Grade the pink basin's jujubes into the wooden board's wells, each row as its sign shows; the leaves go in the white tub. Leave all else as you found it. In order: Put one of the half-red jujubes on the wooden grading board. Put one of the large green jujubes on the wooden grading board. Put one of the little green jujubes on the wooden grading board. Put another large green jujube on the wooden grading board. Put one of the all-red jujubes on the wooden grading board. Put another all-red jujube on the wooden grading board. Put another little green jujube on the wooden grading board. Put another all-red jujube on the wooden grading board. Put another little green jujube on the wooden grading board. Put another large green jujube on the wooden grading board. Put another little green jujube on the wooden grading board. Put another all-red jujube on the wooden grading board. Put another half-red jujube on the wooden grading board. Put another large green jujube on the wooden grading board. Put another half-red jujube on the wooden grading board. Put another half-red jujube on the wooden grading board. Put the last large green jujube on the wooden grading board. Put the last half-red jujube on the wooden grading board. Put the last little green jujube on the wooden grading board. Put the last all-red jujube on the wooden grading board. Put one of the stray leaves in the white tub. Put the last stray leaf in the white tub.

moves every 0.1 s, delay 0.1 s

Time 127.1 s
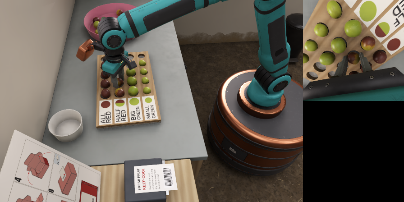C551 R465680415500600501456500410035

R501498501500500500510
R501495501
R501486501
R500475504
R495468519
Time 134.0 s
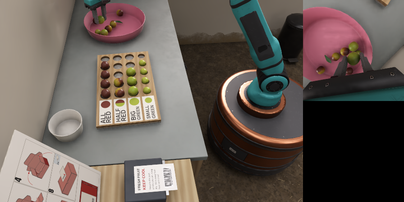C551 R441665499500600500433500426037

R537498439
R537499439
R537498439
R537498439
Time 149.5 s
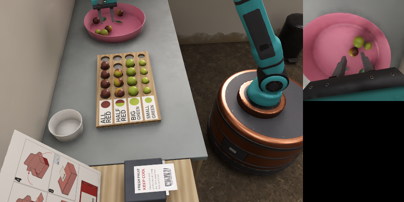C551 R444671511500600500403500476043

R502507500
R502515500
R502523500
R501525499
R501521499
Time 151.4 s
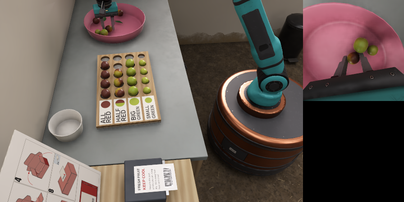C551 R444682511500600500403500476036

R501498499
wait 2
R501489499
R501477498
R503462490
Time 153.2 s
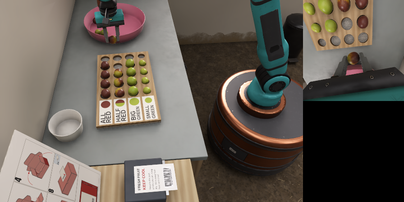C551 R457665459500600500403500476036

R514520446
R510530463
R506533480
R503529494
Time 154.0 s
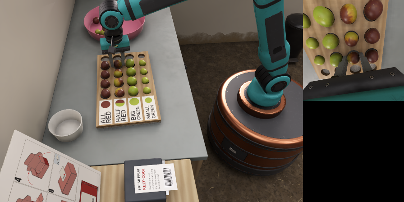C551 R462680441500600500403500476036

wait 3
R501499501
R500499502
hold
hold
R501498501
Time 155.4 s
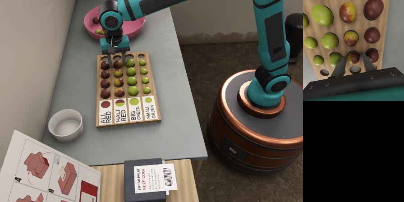C551 R462680442500600500403500476046

R496470514500499500500
R491467528500498500500
R486474543500496500500
R482483554500495500500
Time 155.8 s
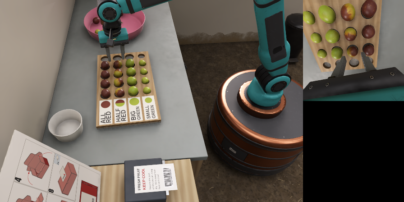C551 R460671447500600500403500475046

R480492559500492500500
R479497562500491500500
R479498562500489500500
R480499562500489500500
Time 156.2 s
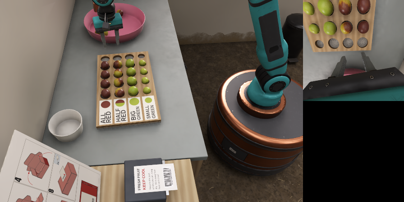C551 R452668467500600500406500466046

R480499561500489500500
R480499561500490501500
R481501557501492500500
R483503552501494500500
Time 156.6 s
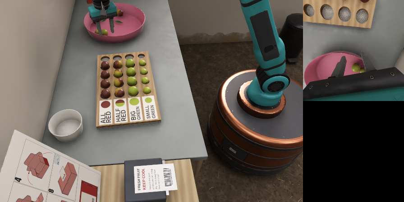C551 R445668488500600499411500454046

R487506539
R491507526500498501500
R496505513
hold
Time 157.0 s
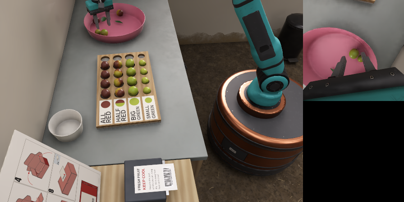C551 R440670501500600499413500450046

hold
hold
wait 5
R501499498
hold
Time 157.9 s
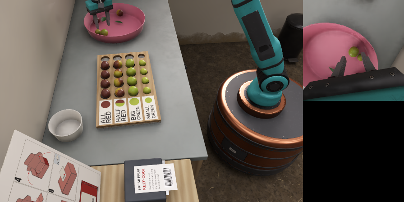C551 R440671502500600500413500450046

hold
R501498499
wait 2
R501507500
R501515500
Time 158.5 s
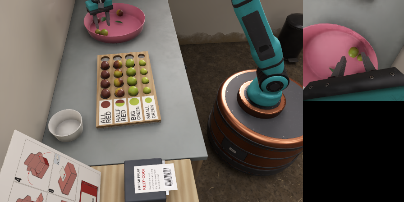C551 R440671501500600500413500450046

R501523500
R501525499
R501521499
R501515499
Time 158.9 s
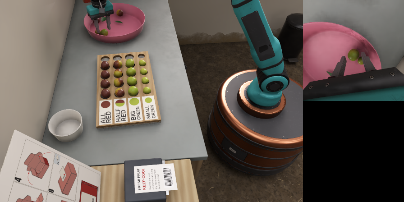C551 R440678501500600499413500450046

R501507500
R501502500
hold
hold
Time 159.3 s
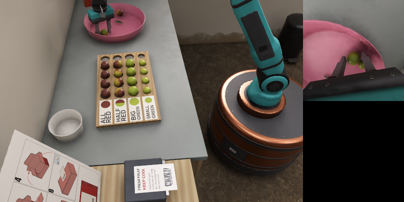C551 R440682502500600500413500450046

R501499499500500500497
hold
R501498499500500500497
hold
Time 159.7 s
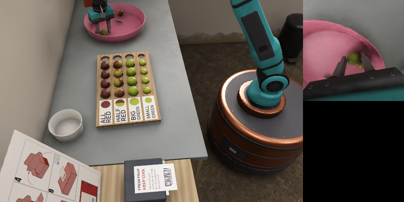C551 R440682501500600499413500450040

R501498500500500500497
hold
R501499500500500500497
hold
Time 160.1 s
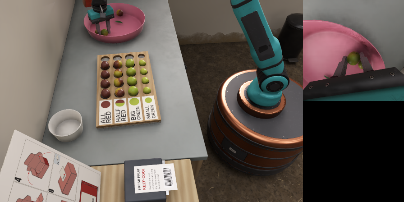C551 R440682502500600499413500450037

R501499499500500500497
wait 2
R501487500
R502474498
R508459490
R516453478
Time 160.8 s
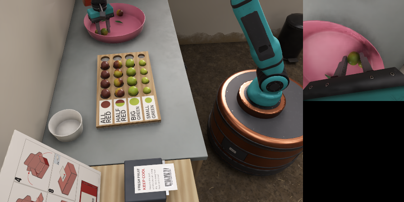C551 R440677501500600499413500450037

R528461463501500500500
R536474451
R541487444
R543494442
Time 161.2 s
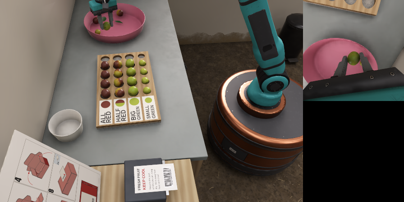C551 R450665489500600500413500450037

R543498442
R543502442
R542509444
R539517448
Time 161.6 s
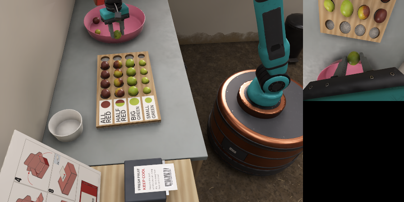C551 R464665469500600501413500450037

R529528463
R517535478
R507533491500500500500
R503525497
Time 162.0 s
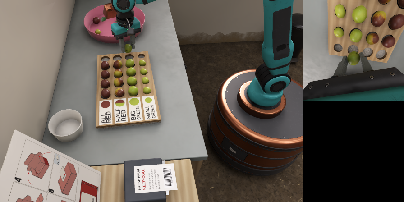C551 R473675457500600501413500450037

hold
R501504500
hold
hold
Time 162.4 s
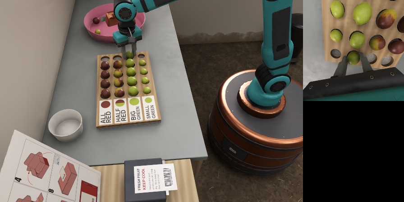C551 R474680457500600501413500450037

hold
R501499501
R501499502
hold
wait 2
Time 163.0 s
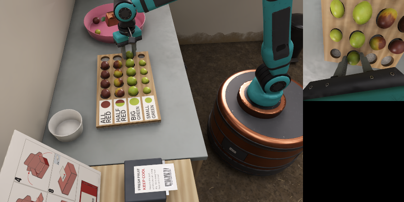C551 R474680457500600501413500450037

R501498500500500500507
R501496500
R501487500
R500476503
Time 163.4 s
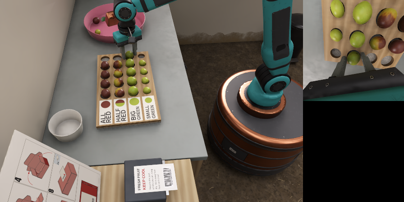C551 R474679457500600501413500450044

R497468517
R494467535500501500500
R491476552500502500500
R490485562500504500500
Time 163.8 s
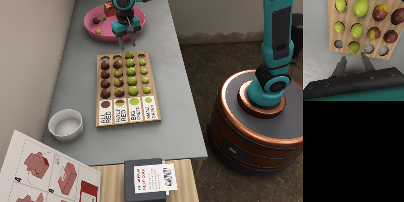C551 R472669466500600501413500451044

R489494567500505500500
R488497569500506500500
R488499569500507500500
R488498568500508500500
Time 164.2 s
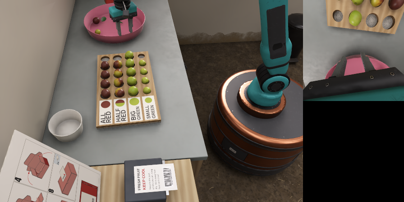C551 R467668489500600500410500457044

R489499568500509500500
R489498568501509500500
R489499569501508501500
R488499568501508501500
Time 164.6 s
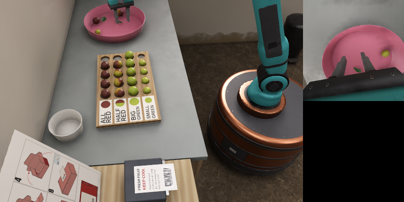C551 R463668513500600500406500466044

R488499568500507501500
R488500567500506500500
R489501565500505500500
R490503559501504500500
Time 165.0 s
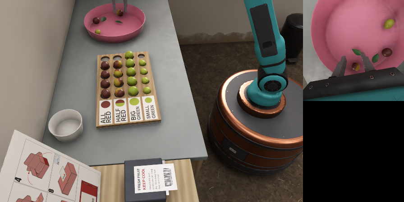C551 R458668536500600499404500474044

R493505545
R495506530501501500500
R498505515
hold
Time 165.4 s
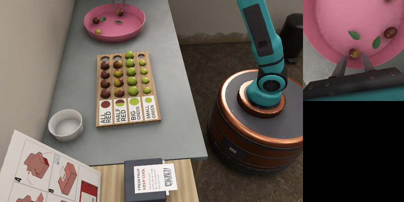C551 R455671549500600500403500476044

hold
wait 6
R501498498
hold
hold
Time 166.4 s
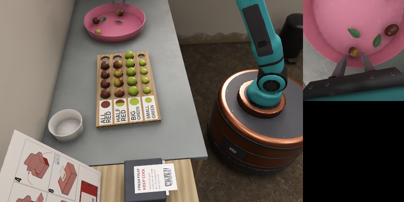C551 R455671549500600500403500476044

hold
hold
R501507498
R501515498
R501523499
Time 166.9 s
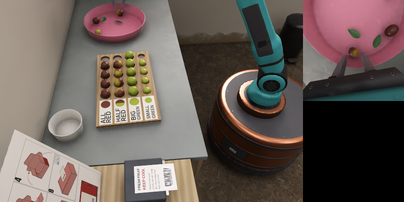C551 R456672549500600500403500476044

R501524499
R501520500
R501515499
hold
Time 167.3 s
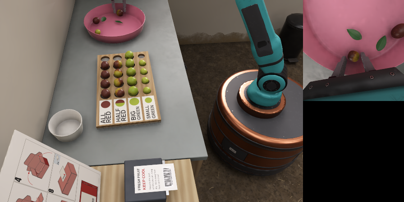C551 R455680549500600500403500476044

hold
hold
R501499499
hold
R501499499500500500497
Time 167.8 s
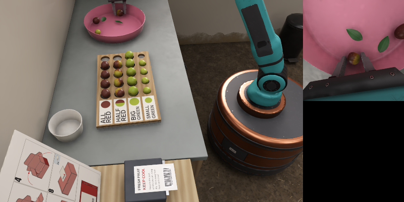C551 R456682549500600500403500476044

hold
R501498499500500500497
hold
R501498500500500500497
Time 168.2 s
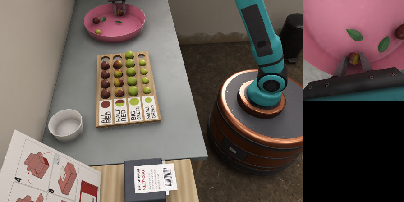C551 R456682549500600500403500476038

hold
R501499500500500500497
hold
R501498499500500500497
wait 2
R500487499
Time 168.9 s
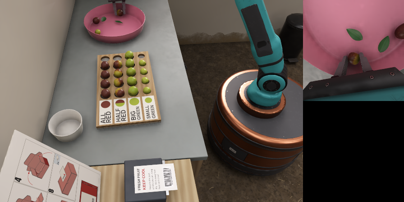C551 R456682549500600499403500476035

R500474497
R501459486
R502453472
R503461453
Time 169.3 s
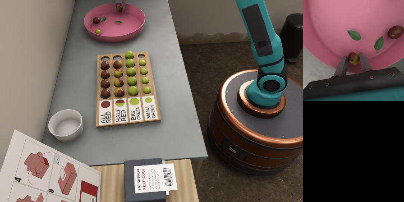C551 R456671545500600499403500476035

R503473439
R504487430
R504494427
R504498427
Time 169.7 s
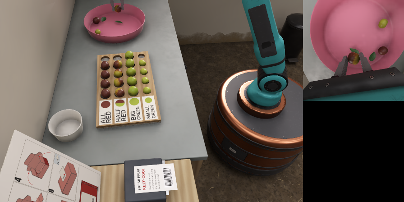C551 R457665524500600500403500476035

R504499427
R504499427
R504499427
R504498426
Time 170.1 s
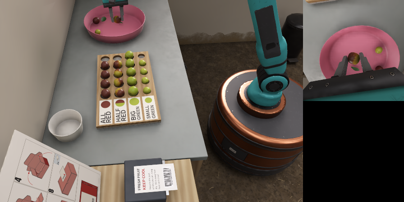C551 R458665499500600500403500476035

R504498427
R504499427
R504500428
R504508430
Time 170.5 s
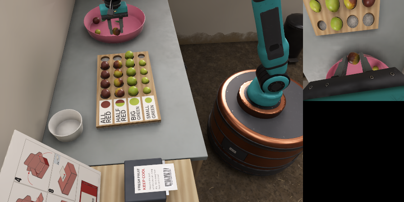C551 R459665474500600500403500476035

R504517435
R503528452
R502535471
R501533488
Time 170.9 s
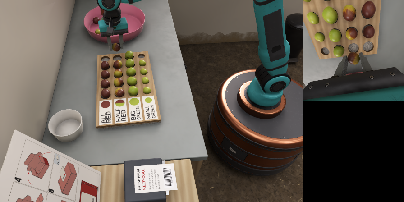C551 R460673456500600500403500476035

R501524497
R501513500
hold
hold
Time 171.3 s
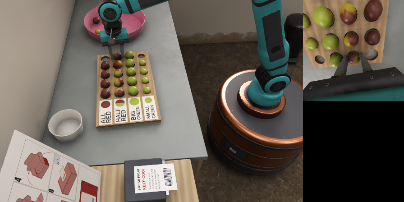C551 R460680455500600500403500476035

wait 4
R500499502
hold
hold
hold
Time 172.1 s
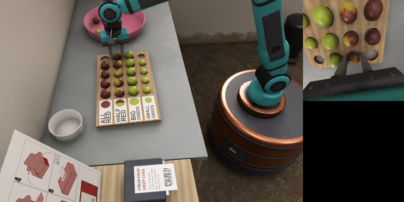C551 R460680455500600500403500476035

hold
R501498500500500500507
R501495500
R501486500
R500476503
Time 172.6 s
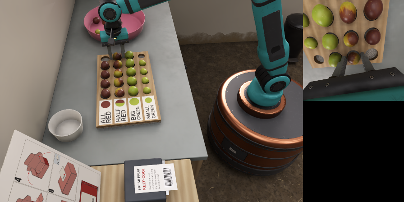C551 R460680455500600500403500476042

R493469515500502501500
R484467530500504501500
R476475546500508500500
R470485555500513500500
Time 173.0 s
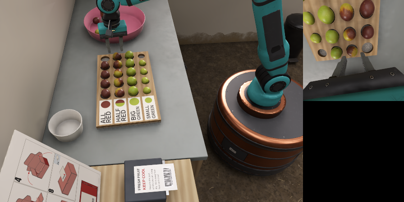C551 R457670461500600500402500478042

R468494560500517500500
R467498561500520500500
R467499560500521500500
R467500560501520500500
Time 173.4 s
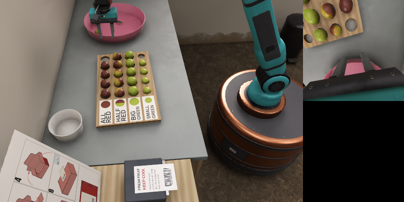C551 R445668481500600499400500498042

R469501558501517500500
R472503553501514500500
R479505541500509500500
R486507527
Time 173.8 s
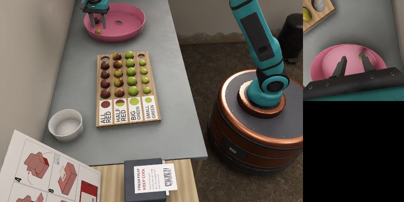C551 R434669500500600500402500518042

R493505513
hold
hold
hold
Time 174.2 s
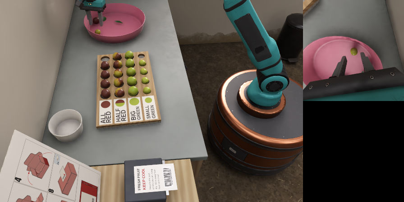C551 R431671505500600499402500520042

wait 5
R501498498
hold
hold
hold
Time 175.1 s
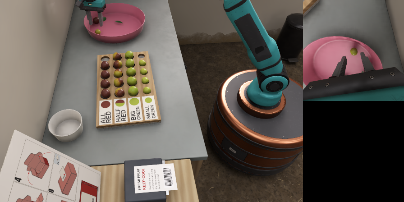C551 R431671505500600500402500520042

hold
R501507500500501500497
R501516500
R501524500500500500497
R500526499
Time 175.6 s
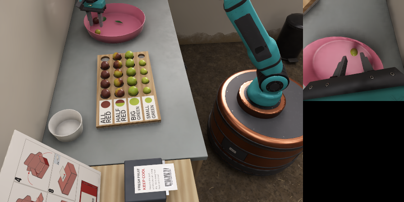C551 R431674505500600499402500521036

R501522499
R501516499
hold
hold
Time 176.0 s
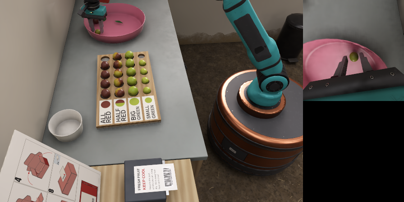C551 R431682505500600499402500520036

hold
hold
R501499499500500500497
hold
R501499500500500500497
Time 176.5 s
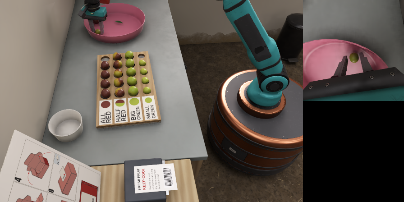C551 R431682505500600499402500520033

hold
R500498500500500501497
hold
R501498499501500500497
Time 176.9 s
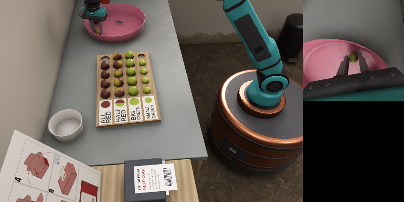C551 R431682505500600499402500520027

hold
R501499499500500500497
hold
R501499500500500500497
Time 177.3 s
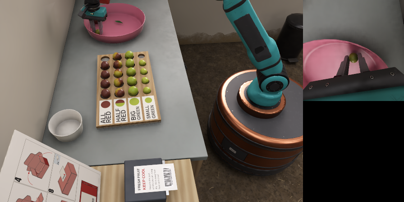C551 R431682505500600500402500520026

hold
R501498499
hold
R501493499
